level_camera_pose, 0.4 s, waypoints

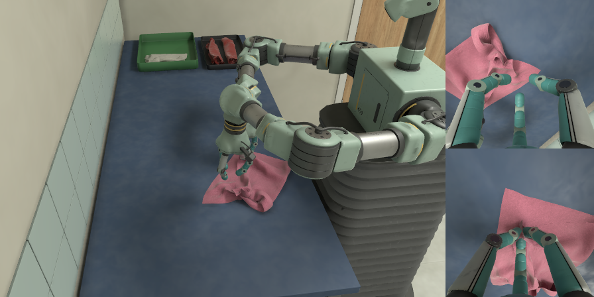R 72 844 1078, 0 100 0, 76 0 -65, 2, tips 0 -4 148, 8 9 149, -9 7 147. L 21 752 879, -8 100 -1, -51 -5 -86, 35, tips 0 27 146, 22 -13 146, -22 -13 146. Base. Camera 874, 0 61 80, 100 0 0
R518711519500600500576500435002t500500500i500500500m500500500 L505688470492600499449495414035t500500500i500500500m500500500 B500500500

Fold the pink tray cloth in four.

R518711519500600500576500435023t500523486i471479477m523485482 L508691470494600500440496420034t500498501i500500501m500500501
